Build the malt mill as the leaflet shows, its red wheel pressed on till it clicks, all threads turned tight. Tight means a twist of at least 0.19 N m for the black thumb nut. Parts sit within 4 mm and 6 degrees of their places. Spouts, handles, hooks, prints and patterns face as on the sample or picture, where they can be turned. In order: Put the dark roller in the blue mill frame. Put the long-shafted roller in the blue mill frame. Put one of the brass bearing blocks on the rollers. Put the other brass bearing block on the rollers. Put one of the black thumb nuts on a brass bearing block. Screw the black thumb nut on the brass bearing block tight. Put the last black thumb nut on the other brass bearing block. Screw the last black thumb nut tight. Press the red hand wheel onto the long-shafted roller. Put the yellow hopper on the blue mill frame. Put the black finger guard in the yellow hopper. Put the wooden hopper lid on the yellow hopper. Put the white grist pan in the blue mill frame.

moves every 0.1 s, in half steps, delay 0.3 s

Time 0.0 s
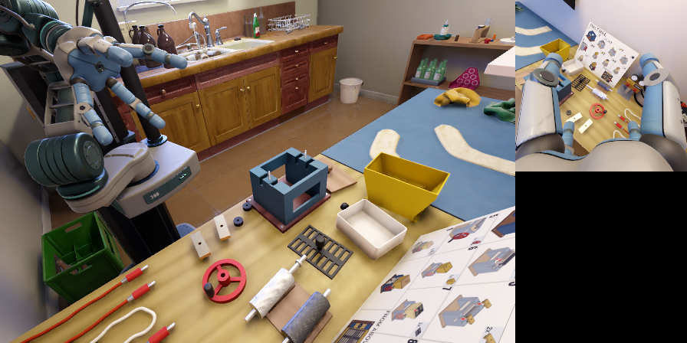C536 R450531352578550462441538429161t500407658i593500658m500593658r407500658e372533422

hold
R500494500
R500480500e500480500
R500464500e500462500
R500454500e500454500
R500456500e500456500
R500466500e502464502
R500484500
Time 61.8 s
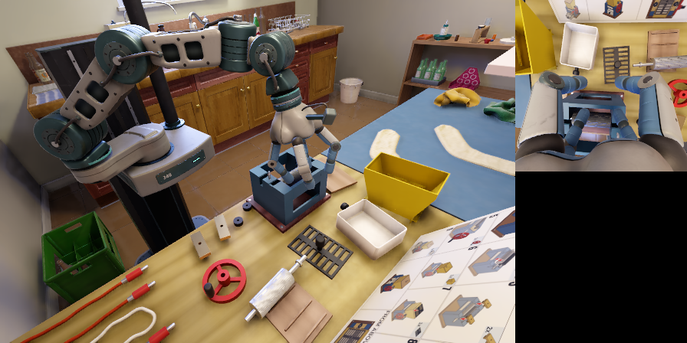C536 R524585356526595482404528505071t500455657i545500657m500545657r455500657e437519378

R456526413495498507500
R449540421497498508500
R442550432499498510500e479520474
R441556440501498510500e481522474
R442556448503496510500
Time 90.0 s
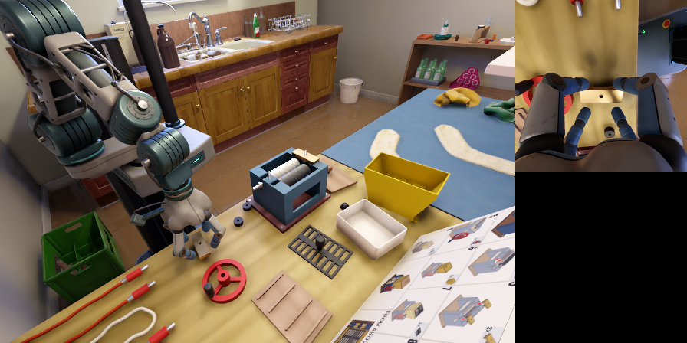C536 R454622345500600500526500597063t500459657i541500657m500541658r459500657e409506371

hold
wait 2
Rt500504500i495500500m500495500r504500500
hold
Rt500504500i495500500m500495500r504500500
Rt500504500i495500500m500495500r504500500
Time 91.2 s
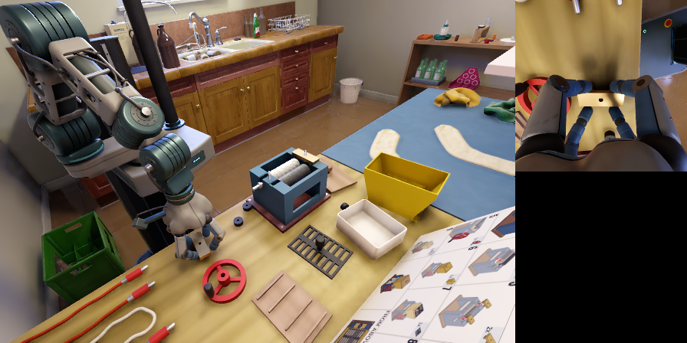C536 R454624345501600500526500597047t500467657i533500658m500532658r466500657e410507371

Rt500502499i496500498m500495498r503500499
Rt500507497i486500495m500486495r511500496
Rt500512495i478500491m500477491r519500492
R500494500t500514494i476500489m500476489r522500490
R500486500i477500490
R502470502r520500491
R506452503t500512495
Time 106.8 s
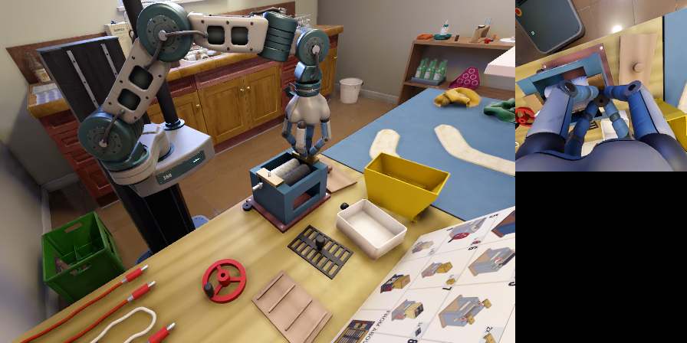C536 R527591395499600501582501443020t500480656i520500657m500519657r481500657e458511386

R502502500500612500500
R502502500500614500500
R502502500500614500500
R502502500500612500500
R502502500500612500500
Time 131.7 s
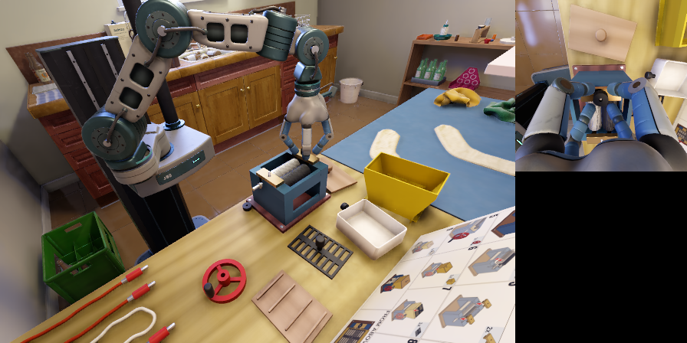C536 R527592395500600501507501400037t500472658i527500657m500528657r472500657e458510385

R500500500500386500500e500510500
R500500500502386500500
R498500500502384500500
R500500500500384498500
R500500500500386498500
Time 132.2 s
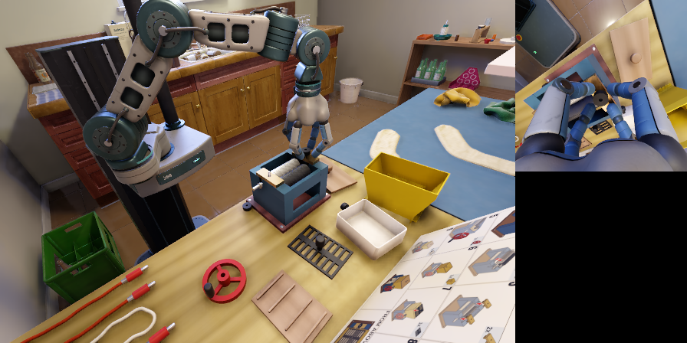C536 R527591395499600501590501456037t500472658i527500657m500528657r472500657e458511385

R500500500500386500500
R502500500500386500500
R502500500500386500500e498508500
R498500500500386500500
R498500500500386500500
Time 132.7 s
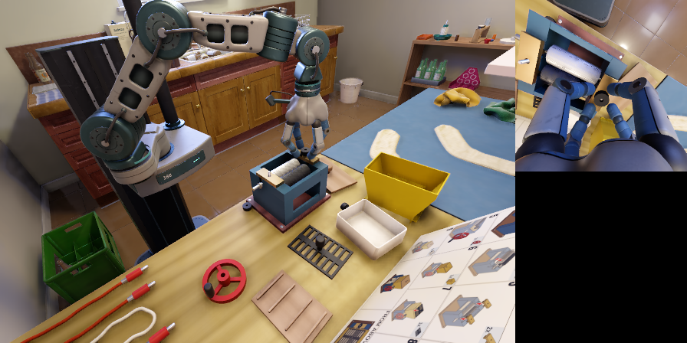C536 R527592395499600501583500556037t500472658i527500657m500528657r472500657e458511386

R500500502500386498500
R500500500502386498500
R500498500502386500500
R500500498500386500500e500506500
R500500500500384498500
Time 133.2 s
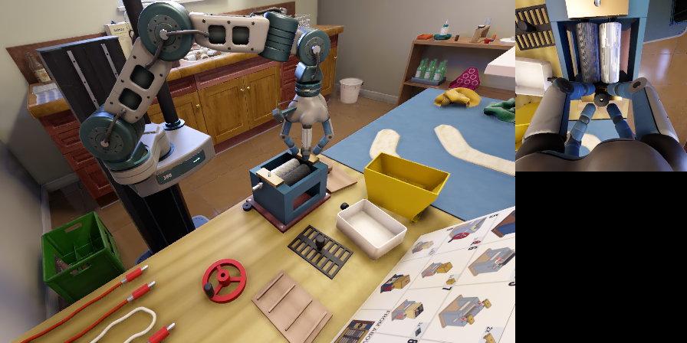C536 R528592395499600500494500600037t500472658i527500657m500528657r472500657e458511386

R498500500500384498500
R500498500500386498500
R502500502500394500500
R500500500500432500500
R500500498500474500500
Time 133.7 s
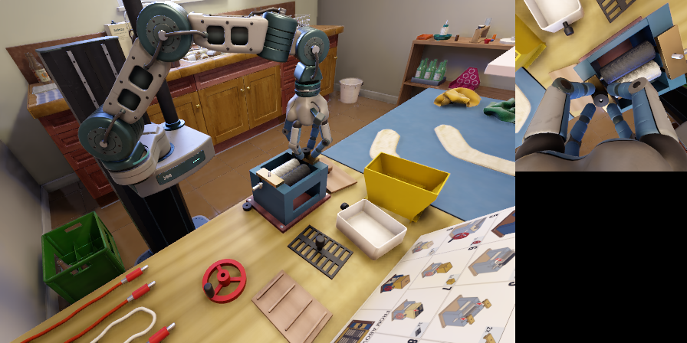C536 R527592395500600500406500535037t500472658i527500657m500528657r472500657e458511386

hold
R500500500
hold
hold
R498500500500504500500t500506500i495500500m500495500r504500500e496508498
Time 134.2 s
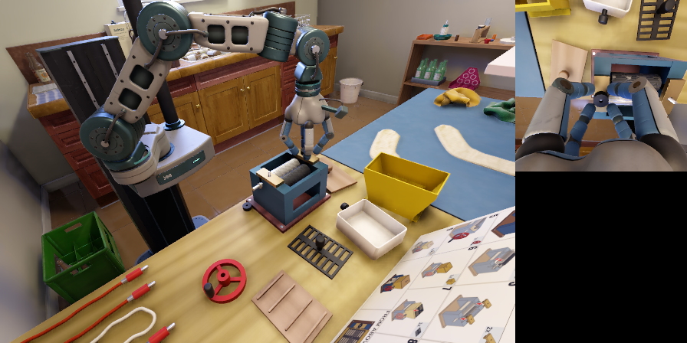C536 R528592395500600500400500506037t500472658i527500657m500528657r472500657e458511386

R500500500500508500500
R500498500500514500500t500506500m500495500r505500500
R500500500500524500500t500506500i495500500m500495500r505500500
R500500500500558500500t500506500i495500500m500495500r505500500
R500500498500594500500t500501499m500495500r505500500
R500500500500610500500t500505498i495500498m500494498r505500498
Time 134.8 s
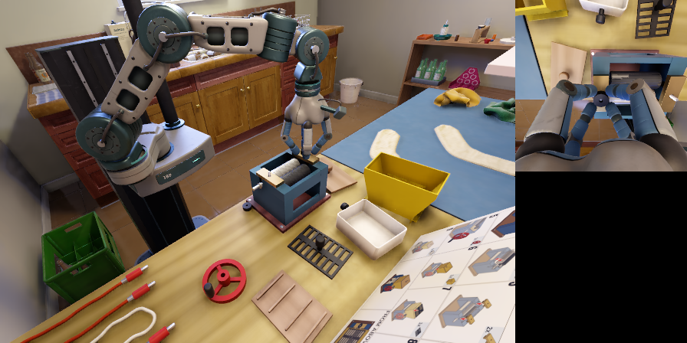C536 R528592395500600500401500514026t500478658i523500657m500523658r476500657e458512386

R498500500500614500500t500512494i485500492m500483491r516500492
R500500500500614500500t500519490i474500485m500473484r525500485e500504500
R500500500500614502500t500521488i471500482m500470481r528500482
R500498500500616500500i472500483m500471482
R500498500500616500500r527500483
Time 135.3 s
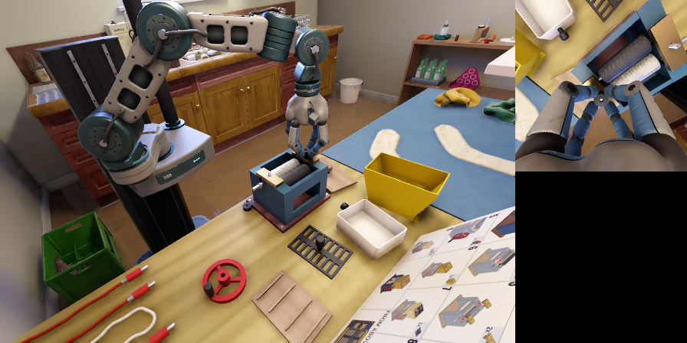C536 R527592395500600500456500590021t500481658i520500657m500521658r480500657e457511386

R500498500500614500500
R500498500500614502500r527500484e504504500
R502498500500614500500
R502498500498614500500
R502498500500616500500
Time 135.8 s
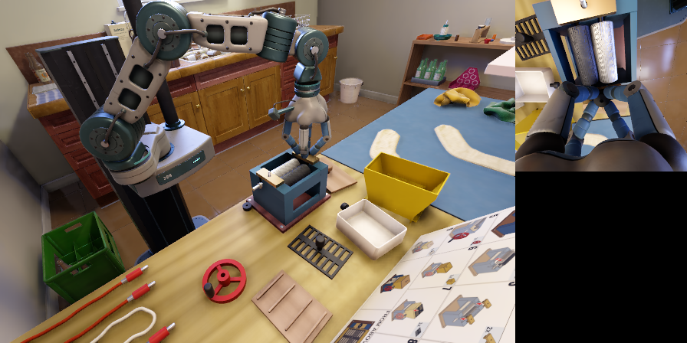C536 R527592395500600500546500589020t500482657i519500657m500520657r481500657e458511386

R502498500500616500500
R502498500500614500500e500502498
R502498500500614500500
R502498500500616500500
R502498498500616500500
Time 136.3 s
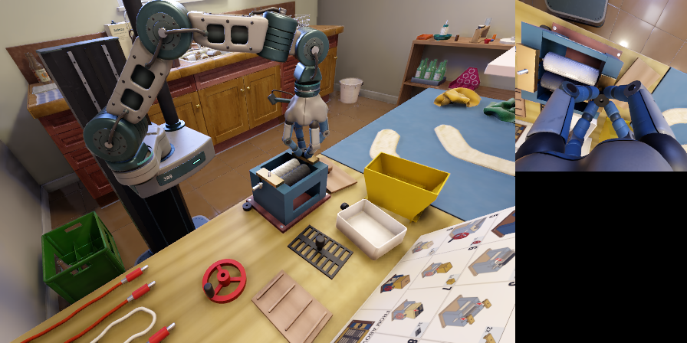C536 R527592395499600500600501505020t500482657i519500657m500520657r481500657e458511386

R502498498500614500500e500502498
R502498498500614500500
R502498498500616500500
R502498498498616500500
R502498498498616500500e496502500
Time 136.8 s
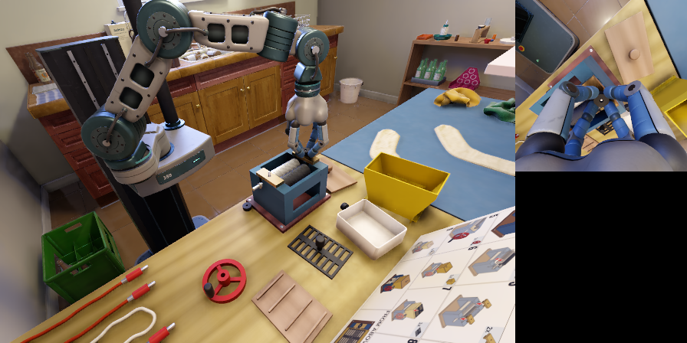C536 R527592395499600501546501411020t500482657i519500657m500520657r481500657e458511386

R500500500500490500500
hold
hold
hold
hold
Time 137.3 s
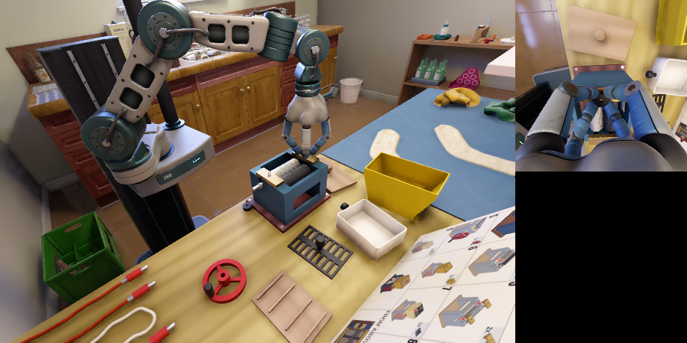C536 R527592395499600500508500400020t500482657i519500657m500520657r481500657e458511386

R500500500500512500500
R500500500500524500500
R500500500500530500500
R500500498500530500500
R500500498500530500500
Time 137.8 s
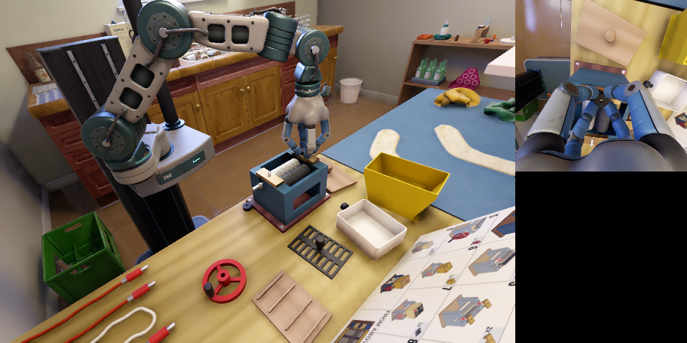C536 R527592395499600500501500400020t500482657i519500657m500520657r480500657e458511386

R500500498500530500500t500519490
R500500500500498500500
hold
R500500500500494500500
hold
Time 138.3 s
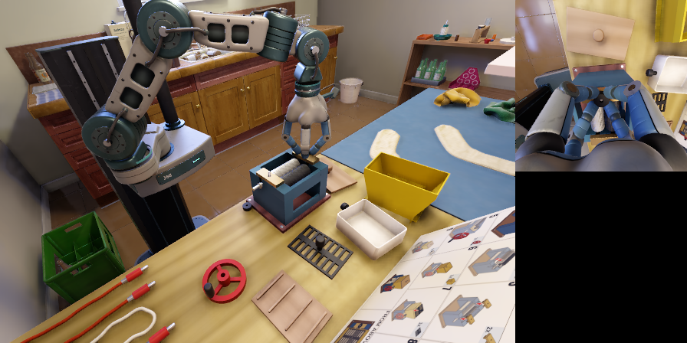C536 R527592395500600500486500401020t500482657i519500657m500520657r480500657e458510386

hold
R500500500500508500500
R500500500500512500500
hold
R500500500500504500500
hold
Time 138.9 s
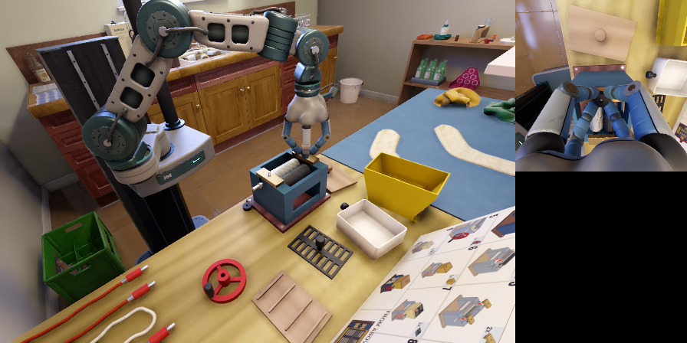C536 R527592395500600500483500401020t500482657i519500657m500520657r480500657e458510386

hold
R500498500t500510496i485500493m500484492r514500493
Rt500499500i499500500m500499500r499500500
R500494500t500498500i502500500m500502500r498500500
R500488500t500496500i504500500m500504500r496500500
R500484500t500492499i507500499m500507499r493500499
R500480500t500492500i507500500r493500500
R500478500t500495500i504500500m500504500r496500500
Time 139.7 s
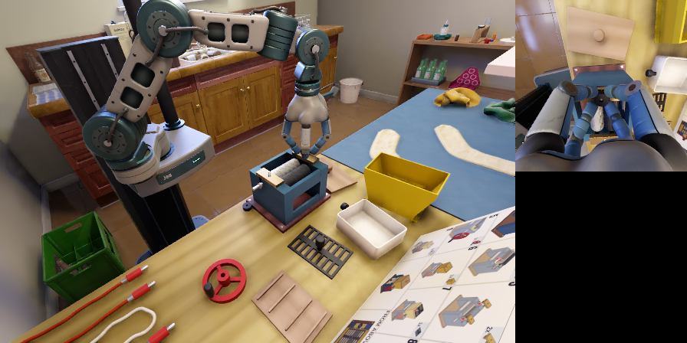C536 R527590395500600500481500402027t500478658i523500657m500524658r477500657e458510386

R498476500t500499500m500501500
R500484500
R500494500
R500500500
hold
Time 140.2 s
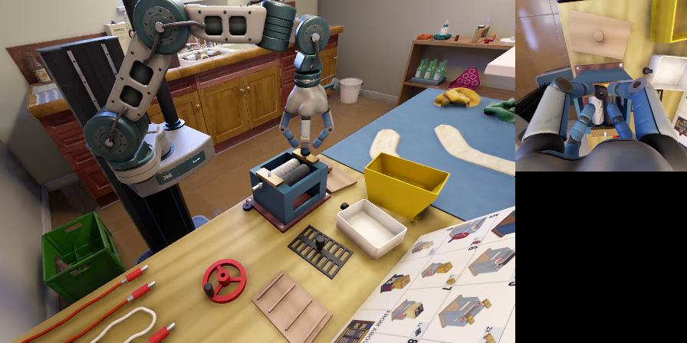C536 R527585395500600500481500402038t500472657i528500657m500528657r472500657e457508386

hold
R487496493t500511500i489500500m500489500r511500500
R472492487502500496500
R453486479507500489500t500502499i496500499m500496499r503500499
R441484475512500482500t500508496i486500494m500486494r513500494
R428484468516502478500t500503499i496500498m500495498r504500499
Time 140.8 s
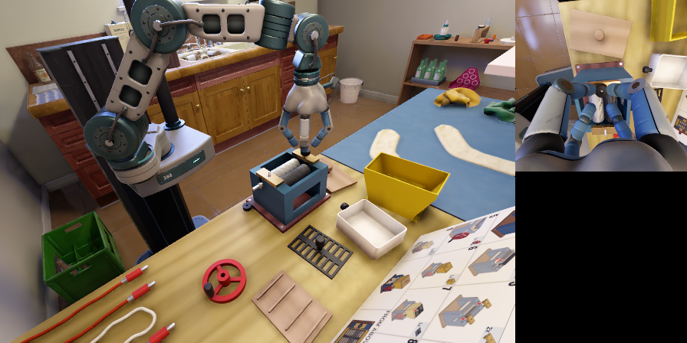C536 R525585394501600500481501402023t500480658i521500658m500522658r478500657e454507385

R417484463519502474500t500511496i486500494m500485494r514500494
R411488462521500469500t500514493i481500489m500481489r519500489
R411494462523500469500t500515491i478500486m500479486r522500486
R413506462523500471500t500494503i506500503m500505503r494500503
R415520464521500471500t500495503i505500502m500504502r495500503
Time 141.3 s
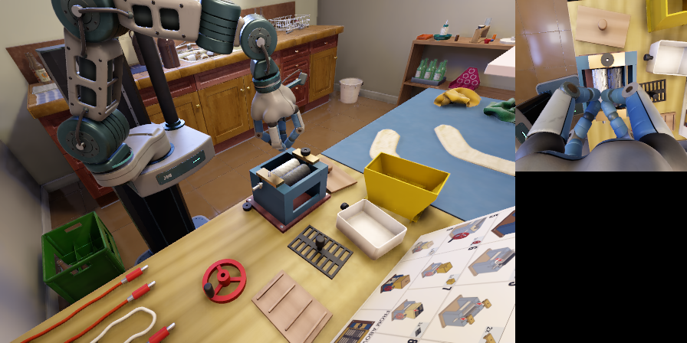C536 R504581385525596515483520403002t500489653i510500653m500510653r490500653e423498377

R421540465521500469500t500495503i505500502m500504502r495500503
R428554468521500469500t500501500i497500499m500497499r502500499
R436566471523500471500t500510495i485500492m500485492r514500492e473522475
R443572474521502471500t500498501i504500502m500504502r496500502
R447572478521502471500t500502499i497500498m500496498r504500498
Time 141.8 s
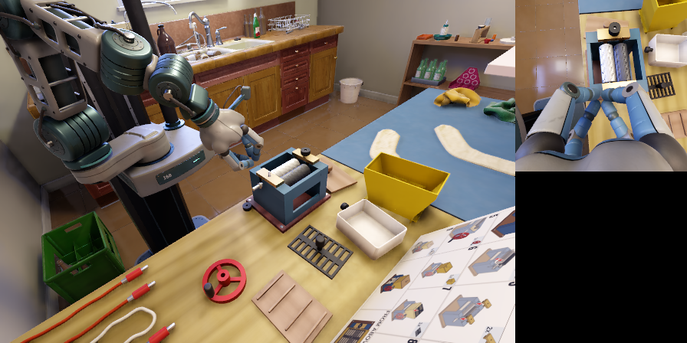C536 R486588378547583530490539408010t500484656i514500655m500513655r486500655e399495375

R455568479517500474500t500495503i506500504m500506504r494500504
R466560482514500480500m500504503
R472548487509500487500
R481534492
R487520495502500498500m500501500
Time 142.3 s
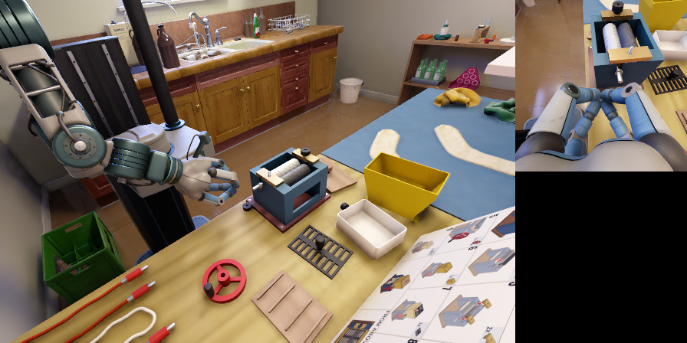C536 R473606372566562543501556417013t500484657i515500657m500515657r484500657e399507360

Ri501500500
R498502498
hold
hold
R509508505
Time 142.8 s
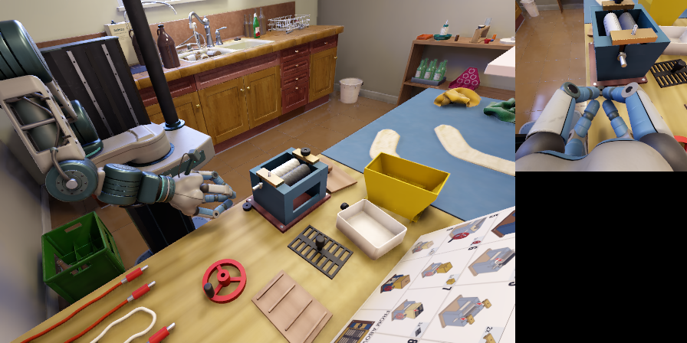C536 R470610371567560543502557418015t500483658i517500658m500517658r483500657e399511355

R518514512
R524520515
R526524519
R531528521
R535530522
R532526518498500502500
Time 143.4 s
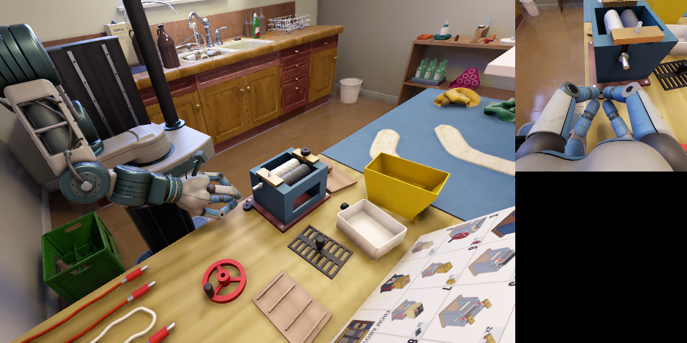C536 R475614374567560543503557418015t500483658i517500658m500517658r483500657e404514354

R526522517
R518516514500500500500
R511516509
R506510503
R502508502
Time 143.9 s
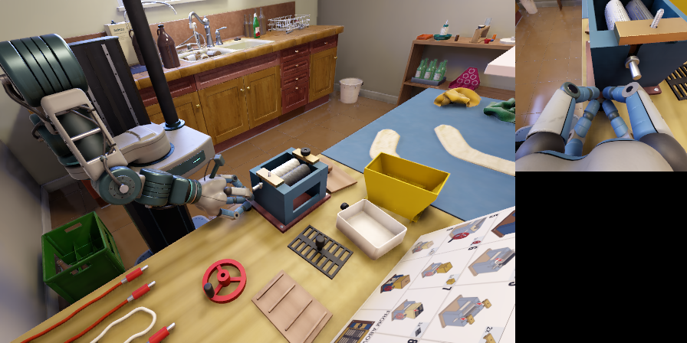C536 R483620379567561543502557418015t500483658i517500658m500517658r483500657e414518354

R500506498m500502501
R497504494m500503501r497500501
R493504489m500504502r496500502
R488504485m500505502
R486504480r495500502
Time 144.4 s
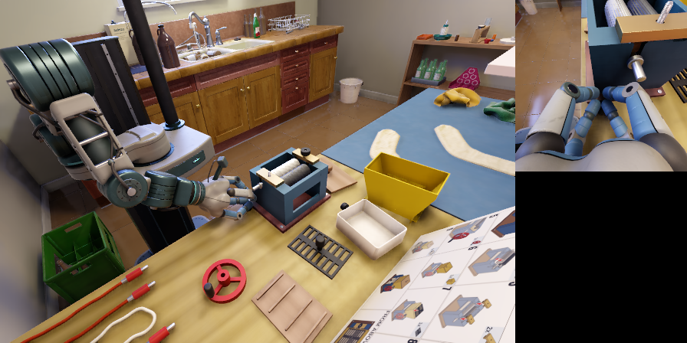C536 R483621379567560543502557418013t500483658i517500658m500514656r486500656e415519353

R485504474m500506502r494500502
R484504470e471508493
R482504470m500507503r493500503
R481504472m500508503
R485504472r493500503
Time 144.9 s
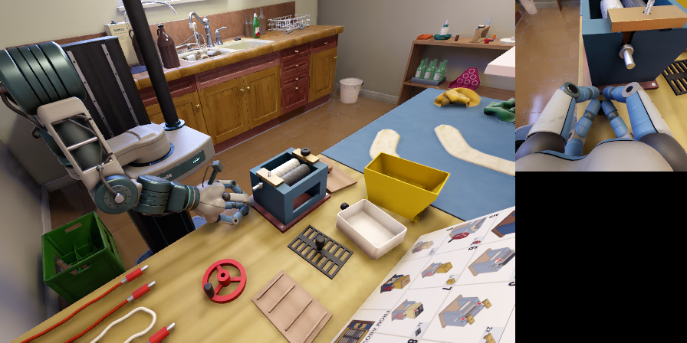C536 R480621373567560543502557418013t500483658i517500658m500514656r486500656e411520351

R485502474m500508503r492500503
R485500476
R490494485m500508503r492500503
R495488493m500507503r493500503
Rm500502501
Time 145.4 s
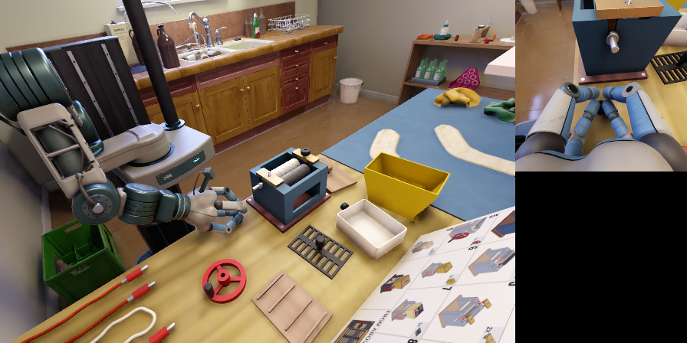C536 R476621367567560543503557418015t500483658i517500658m500517657r483500657e406521348

Rm500496499r501500500
Rm500495498r505500498
hold
Rm500497499r504500498
R500494500t500488500i512500500m500510500r490500499
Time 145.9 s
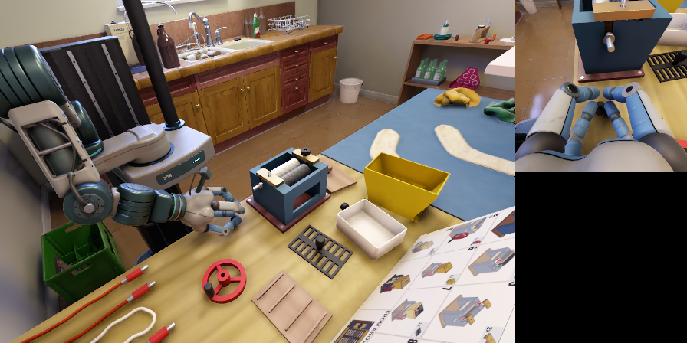C536 R475619366567561543502557418018t500483658i517500658m500520658r479500659e405520349

R500486500t500485500i516500500m500515500r486500500
R500482500496498500500t500487500i514500500r487500500
R500486500490494499500
R502492500482488500500m500503500
R500496500476482501500
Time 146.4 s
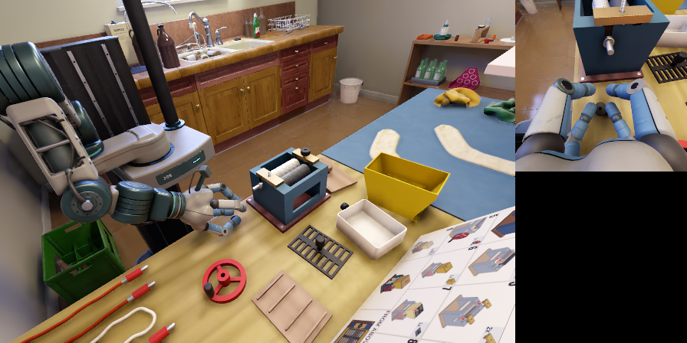C536 R475617366566561543503556417041t500470658i530500658m500530658r470500658e404518350

R500496502472480501500
R502494502470478503500
R502494502470478503500
R500496500472476503500
R500496500472476503500
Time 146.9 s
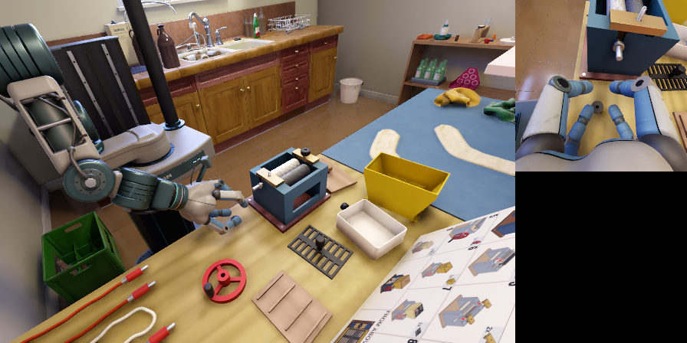C536 R475616366560570539516537408046t500468658i533500658m500533658r468500658e405512356

R500496500472474505500
R502494502474474505500
R502494500474474505500
R500496502474474505500
R500496502476472505500
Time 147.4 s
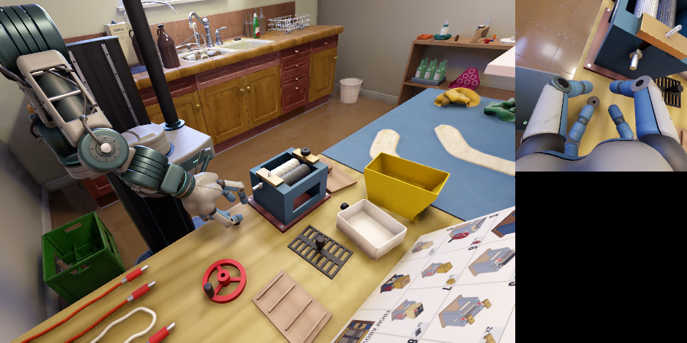C536 R475615366549581532536514408046t500468658i533500658m500533658r468500658e405506363

R500496502477472507500
R502496500477472509500
R502496502479472508500e505498522
R502496502479470508500
R500494500481470508500
